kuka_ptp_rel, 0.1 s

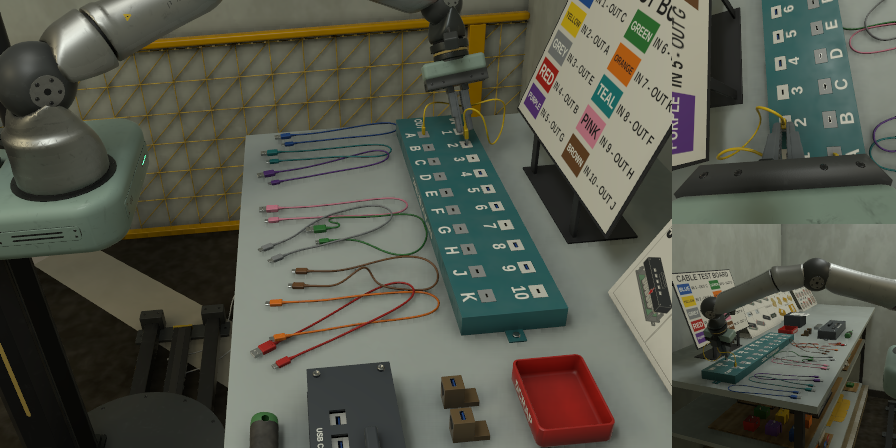R joints -32 69 -30 51 -2 67 113, 725 138 65, 12 -47 -87, -99 0 -14, 6. Torso joints 565. Camera 432 -1041 656, 3 83 -55, 100 -7 -5

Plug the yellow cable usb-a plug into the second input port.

PTP_REL {A1 -0.18, A2 -0.18, A3 -0.03, A4 0.55, A5 -0.02, A6 -0.31, A7 0.08}
GRIP(5.3)
